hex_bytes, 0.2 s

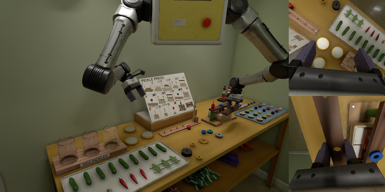R 601 458 1152, -12 99 -12, -69 0 73, 35. L -35 315 966, 52 79 -32, -50 -2 -86, 94. Base. Camera 594, 0 31 95, 100 0 0

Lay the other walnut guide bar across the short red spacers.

7ED8DD5FB7D380687AFDE800800800800800800000800800800
